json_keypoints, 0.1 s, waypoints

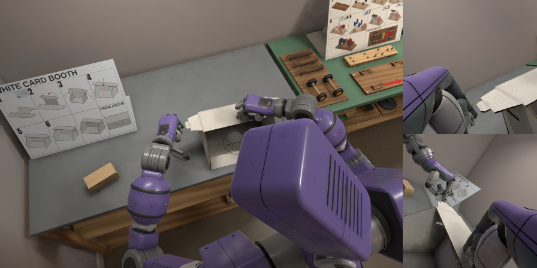R 527 -71 162, 34 35 -87, 60 64 48, 0, tips 21 44 80, 17 49 125, 6 44 74, -10 40 66. L 581 132 146, 30 -44 -85, -87 24 -43, 0, tips 21 -44 80, 18 -48 125, 6 -43 75, -10 -40 66. Base. Camera 97 249 960, 46 -18 -87, -40 -92 -1
{"right": {"points": [487.1, -112.8, 267.3, 521.3, -77.2, 157.5, 533.3, -64.5, 167.2], "thumb": [20.8, 43.7, 80.4], "index": [16.9, 49.3, 124.5], "middle": [6.3, 43.8, 74.1], "ring": [-9.9, 40.2, 66.2]}, "left": {"points": [545.5, 183.8, 248.0, 572.8, 133.9, 141.9, 590.2, 129.1, 150.5], "thumb": [20.9, -44.4, 80.1], "index": [17.5, -48.0, 124.6], "middle": [5.8, -43.3, 74.8], "ring": [-10.0, -40.2, 66.0]}, "base": [0.0, 0.0, 0.000]}

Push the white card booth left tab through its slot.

{"right": {"points": [489.1, -111.3, 257.7, 521.9, -77.0, 146.9, 534.0, -64.2, 156.3], "thumb": [20.8, 43.8, 80.2], "index": [17.0, 43.8, 122.7], "middle": [6.1, 44.0, 74.3]}, "left": {"points": [546.2, 184.1, 247.8, 573.4, 134.2, 141.7, 590.8, 129.4, 150.3], "thumb": [20.9, -44.5, 80.1], "index": [16.9, -47.1, 124.1], "middle": [5.8, -43.7, 75.1], "ring": [-10.0, -40.2, 66.2]}}
